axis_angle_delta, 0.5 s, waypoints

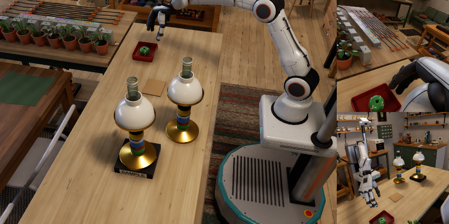R 782 -337 168, 25 19 -95, 58 -82 -1, 86, tips 21 13 177, 33 120 178, 9 120 178, -14 57 94, -30 55 84. Base. Camera 459 1119 1052, 11 -70 -71, -98 -18 2

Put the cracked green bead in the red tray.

done
